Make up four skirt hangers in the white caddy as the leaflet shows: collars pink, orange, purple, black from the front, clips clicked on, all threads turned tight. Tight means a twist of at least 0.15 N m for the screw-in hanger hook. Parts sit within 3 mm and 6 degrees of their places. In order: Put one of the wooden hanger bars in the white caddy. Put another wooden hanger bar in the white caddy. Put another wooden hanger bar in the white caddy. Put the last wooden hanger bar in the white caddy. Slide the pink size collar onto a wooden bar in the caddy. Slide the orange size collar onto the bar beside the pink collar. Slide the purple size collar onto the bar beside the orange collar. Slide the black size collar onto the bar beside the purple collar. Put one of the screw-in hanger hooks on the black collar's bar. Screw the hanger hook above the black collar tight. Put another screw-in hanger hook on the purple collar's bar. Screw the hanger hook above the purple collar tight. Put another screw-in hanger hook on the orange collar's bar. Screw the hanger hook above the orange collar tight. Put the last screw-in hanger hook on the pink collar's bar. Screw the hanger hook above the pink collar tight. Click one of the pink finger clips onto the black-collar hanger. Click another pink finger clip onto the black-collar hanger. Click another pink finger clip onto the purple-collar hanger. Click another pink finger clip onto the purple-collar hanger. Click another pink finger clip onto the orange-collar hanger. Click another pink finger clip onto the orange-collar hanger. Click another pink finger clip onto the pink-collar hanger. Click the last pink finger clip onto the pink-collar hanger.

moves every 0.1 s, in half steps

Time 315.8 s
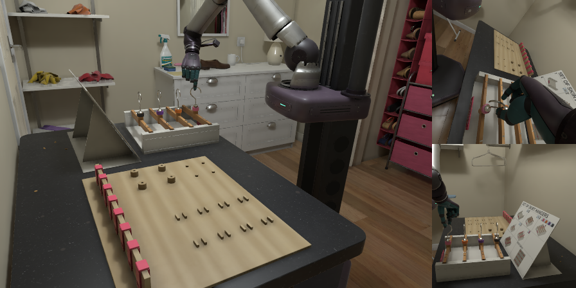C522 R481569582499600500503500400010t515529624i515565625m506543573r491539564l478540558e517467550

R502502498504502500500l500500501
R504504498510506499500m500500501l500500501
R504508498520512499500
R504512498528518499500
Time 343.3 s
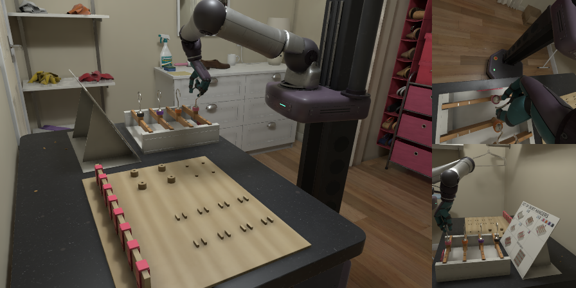C522 R482576582461592507590539483011t515528624i515565625m506544574r490540566l479539560e497500496

R502488502500414500500t500501501
R502472504500376498500e525462479
R500458506502356496500i499502500e533446476
R500452506506350494500i500498500m500500499e541436478
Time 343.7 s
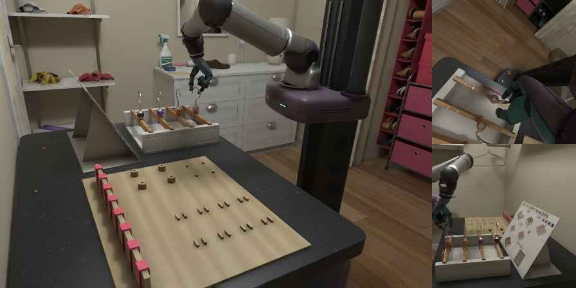C522 R482571582466592481580539545012t515529625i515567626m506543575r490540566l479539560e500495494

R498452504508348494500e549422481
R498454502510348493500e560410491
R498464502512348495500e569398508
R496474500514348497500i500499499e578386530
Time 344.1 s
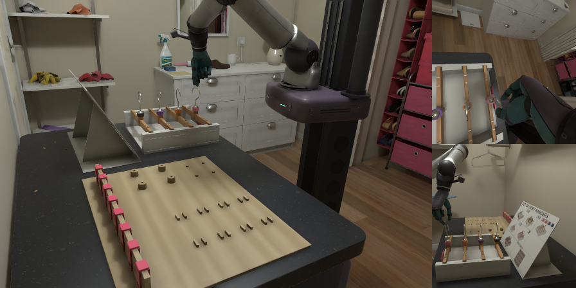C522 R482564582494594467516533593011t515529625i515566626m506543574r490540566l479539560e509480493

R498486500512348501500e585378562
R498494498512348503500
R500498498510352505500
R500498498510356507500
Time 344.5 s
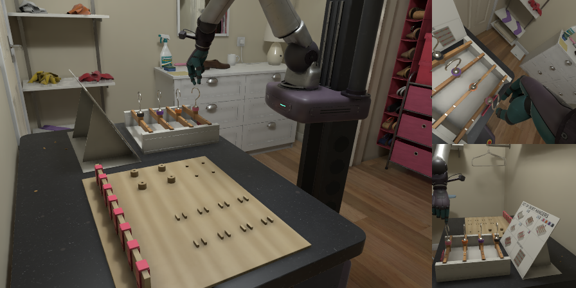C522 R482564582518596478437528573010t515529625i515564625m506543574r490540566l479539560e524460507

R498504498508362508500e571434630
R498514498504366508500
R498532496502374506500e505494600
R500550496500388504500
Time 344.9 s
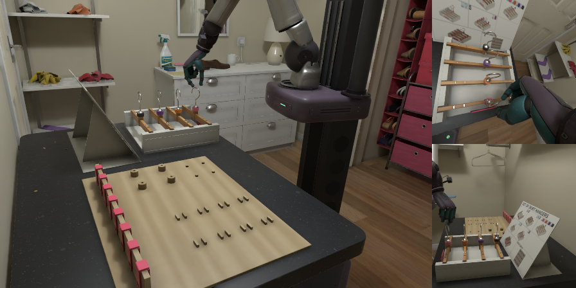C522 R482567582524597498403524509010t515529625i515564625m506543574r490540566l479539560e533451527

R500550498498416504500
R502536498498452502500
hold
hold
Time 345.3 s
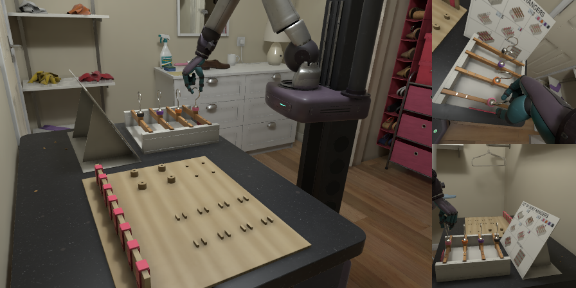C522 R482573582523597504405523481010t515529625i515564625m506543574r490540566l479539560e529454535

hold
hold
R502510502500528500500
R502520502500558500500
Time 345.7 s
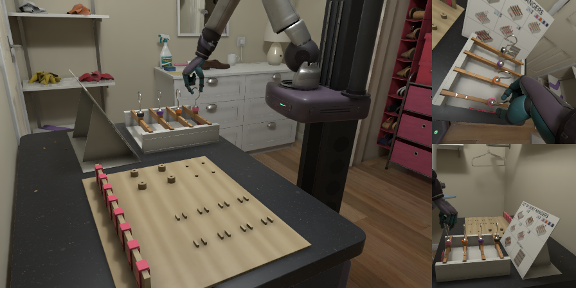C522 R482574582523597502403523488010t515529625i515564625m506543574r490540566l479539560e529454535

R502520502500596500500
R502512502500620500500e480508425
R504502502500630500500e468520396
R504500502502630500500
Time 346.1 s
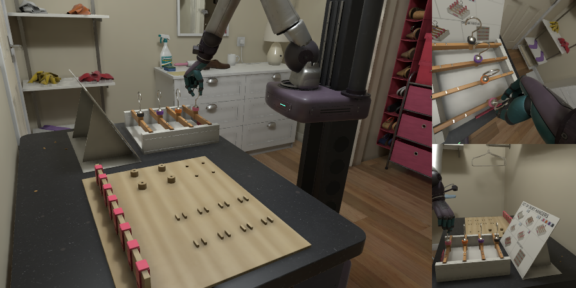C522 R482576582520597487417524551010t515529625i515564625m506543574r490540566l479539560e526456525

R504498504502628500500
R502498504502626500500e425602342
R502496502502628500500
R502496502502632500500t501500499
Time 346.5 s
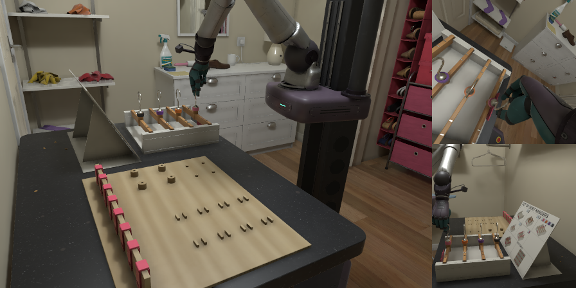C522 R482576582506597477473524593010t515529625i515564625m506543574r490540566l479539560e515469501

R504496502502638498500i500501501
R506498502500644498500e436652429
R506498502500648498500
R506500500500652498500
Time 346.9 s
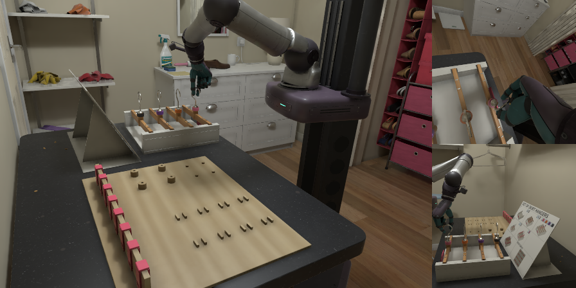C522 R482576582487597480551524583011t515528624i515565626m506543574r490540566l479539560e504494486

R506500500498652498500e450586533
R506500500498652498500t501501500
R504500500498648498500
R504500498498630498500e465528566
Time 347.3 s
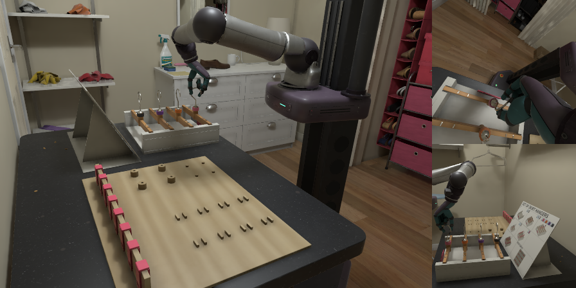C522 R482576582476597498596524514011t514529624i515565626m506543574r490540566l479539560e497506492

R504500498498608498500i500499499
R502498500496578500500t503501501
R502498500496554500500
R502498500498544500500i499500500e491504525
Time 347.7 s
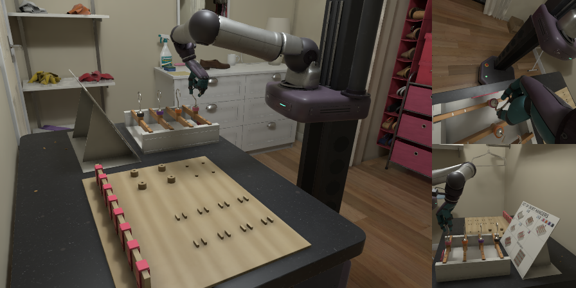C522 R482576582478597507593523470011t513528625i516565625m506543574r490540566l479539560e493508500

R502500500498544500500t504501500
R502500498498548500500t505501500
R502500500498550500500e500474530
R502500500500550500500t506502500i498500500
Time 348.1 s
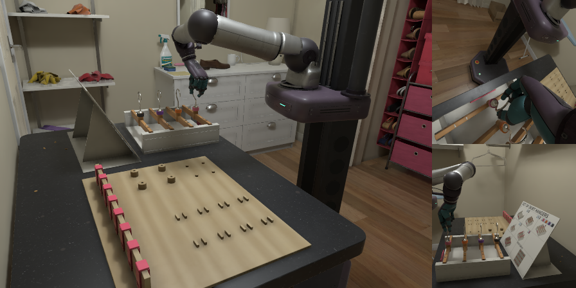C522 R482576582481597513581523447011t512528625i516564625m506543574r490540566l479539560e492507504

R502498500500548500500t507502500
R502498500500544500500
R500500498498536502500t509503499
R500500498498524502500
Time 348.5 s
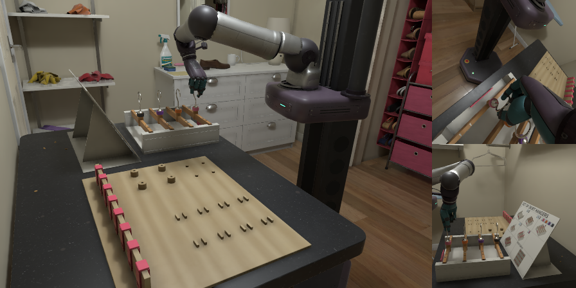C522 R482576582484597517567523429011t511528624i515564626m506543574r490540566l479539560e492505507

Rt510503499
R502498500t511504499
Rt512504500
R502498500500502500500i498501499
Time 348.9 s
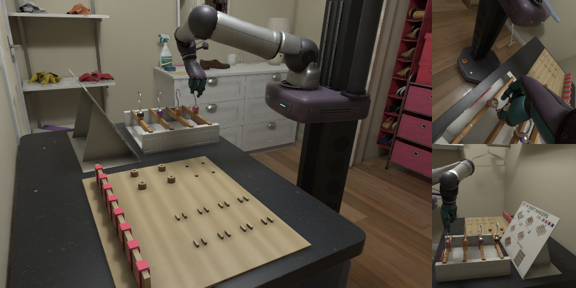C522 R482576582484597517565523427011t512528624i515564626m506543574r490540566l479539560e492504508

Rt513504500
R502498500500490500500
R504498500500470500500t514504499
R504496502500442500500t513504499e505500476
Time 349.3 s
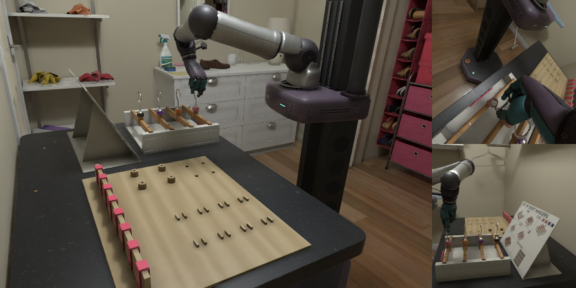C522 R482576582483597516572523435010t516529624i515564625m506543574r490540566l479539560e492504507

R504496502500414500500
R504490504500398500500
R502480502500394500500t504501500i498501501e521484447
R502468504500402500500t501500500i499500501e523478451
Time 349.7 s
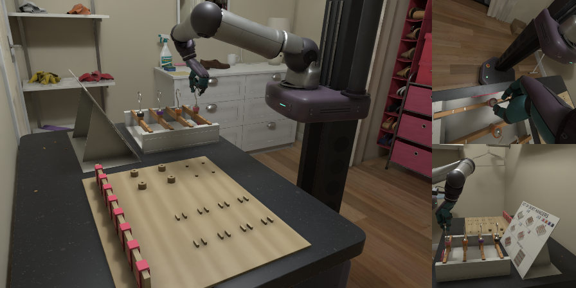C522 R482574582476597503596524485008t525532624i515566625m506543574r490540566l479539560e495502501

R502458502500414500500t494498501i500500501e526472455
R502448502500436500500t491497501i500499500
R502438502
R502434502502484500500t495498500
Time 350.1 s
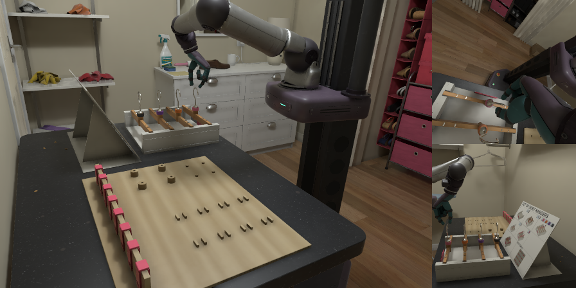C522 R482565582477597495595524518010t517529625i515565626m506543574r490540566l479539560e499497495

R502434500
R502446500
R502468500
hold
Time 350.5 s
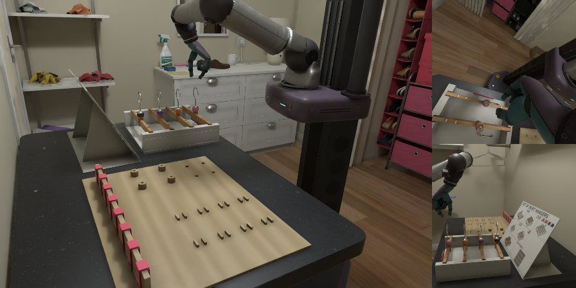C522 R482557582477597496595524520011t515528624i515565626m506543574r490540566l479539560e501492494

hold
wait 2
Rt500496501i500506501m500500504
Rt499484502i500519502m499504521
Rt500470501i505531501m498526543
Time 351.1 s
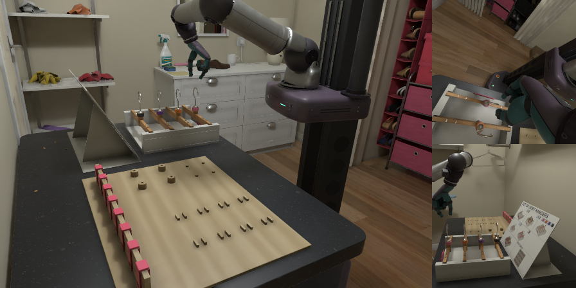C522 R482557582477597496595524520019t515523626i515573627m506543581r490540566l479539560e501492494

Rt500466498i505532498m498550545
Rt501474496i504521496m500557527
Ri505510497m502536507
Ri504504499m502518500
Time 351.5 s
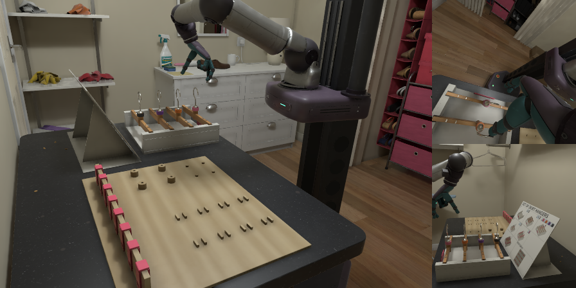C522 R482557582477597496595524520096t515489623i521604624m505600625r490540566l479539560e501492494

hold
hold
hold
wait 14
R493480484t500513502i500494501m500493500
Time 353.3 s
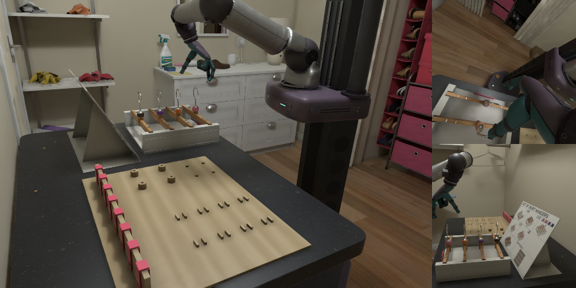C522 R482557582477597496595524520096t515487623i524606624m506606625r490540566l479539560e501492494

R482462465500498500500t500518502i500488501m500489500e515492477
R464448430500484500500i500487501m500489500e531486452
R449446401500466498500t499511500i500489500m500488500e546484431
R437450377500446496500t499511500i500489500m500488500e560482417
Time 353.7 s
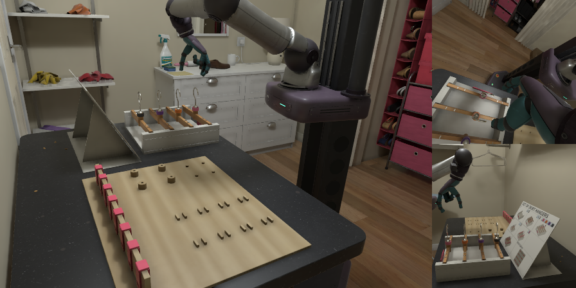C522 R477550572478597494594523527072t515505625i523591626m506593625r490540566l479539560e506490488

R431454368502434496500t500513500i500489500m500488500
R431458366502424496500t500512500i500489500m500488500
R429460366502418496500t500509500i500489500m500488500
R431464368504412496500t500502499i500498499m500498499
